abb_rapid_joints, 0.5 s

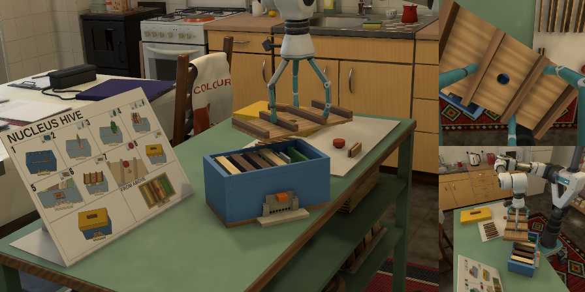R joints 108 20 -95 97 -79 88 18, 467 41 186, 0 -1 -100, -53 -85 1, 122, tips 0 -72 198, 56 33 200, -57 33 199. Torso joints 279. Base. Camera -80 1395 631, 47 -82 -34, -87 -48 -5
MoveAbsJ [107.8,20.5,-95.2,97.4,-78.9,88.4,18.5], vmax, fine, tool0;
g_MoveTo 122.3;
Set_thumb [0.0,-71.8,198.3];
Set_index [56.1,32.9,199.6];
Set_middle [-56.7,33.2,199.0];
Set_torso [279.3];
Set_base [0.0,0.0,0.0];

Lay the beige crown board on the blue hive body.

MoveAbsJ [108.0,1.5,-95.4,79.3,-77.1,87.4,27.6], vmax, fine, tool0;
g_MoveTo 107.3;
Set_thumb [0.0,-46.2,199.2];
Set_index [45.2,14.4,199.6];
Set_middle [-44.2,13.7,198.7];
